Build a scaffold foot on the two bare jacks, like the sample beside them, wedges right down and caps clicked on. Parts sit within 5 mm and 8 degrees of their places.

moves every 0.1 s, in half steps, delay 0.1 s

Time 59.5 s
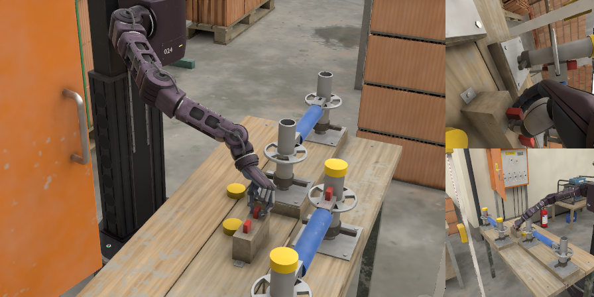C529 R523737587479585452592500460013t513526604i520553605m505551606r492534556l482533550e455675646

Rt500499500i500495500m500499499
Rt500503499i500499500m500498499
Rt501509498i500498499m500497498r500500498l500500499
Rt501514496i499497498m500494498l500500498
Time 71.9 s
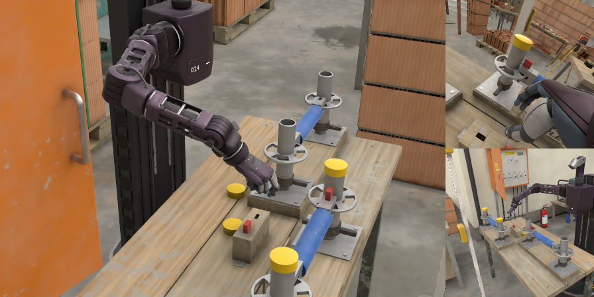C529 R523714575512595527592500461034t513516605i520562606m505563606r491534556l482533550e438655599

R472558485525500486500
R491550496516500493500
R498534500509500496500
R502518502
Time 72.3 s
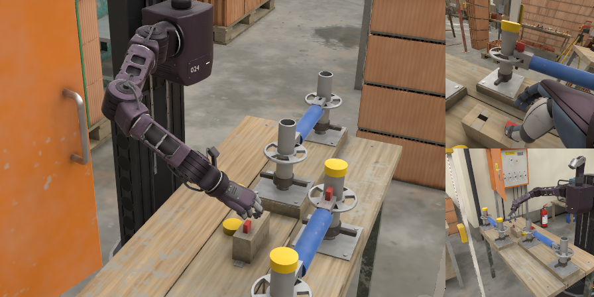C529 R515725570520588544592500460034t513516605i520562606m505563606r491534556l482533550e438665600

hold
hold
hold
R500508502t500502500i500498500m500498500
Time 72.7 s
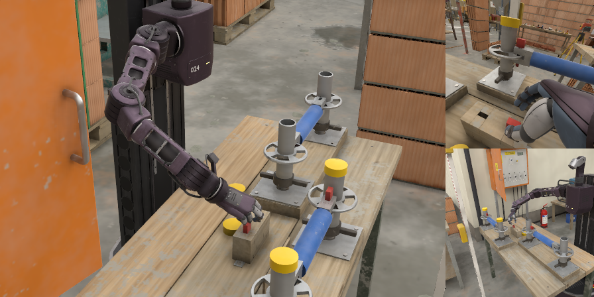C529 R516727570520587546592499460034t513516605i520562606m505563606r491534556l482533550e439667600

R500518502502502502500t500507499i500496499m500496499r500500499l500500499
R502530502t500502500i500499500m500499500r501500500l501500500
R502536502t500506499i500497499m500497499r500500499l500500499
R499534504t500502500i500497500m500497500r500500501l500500501
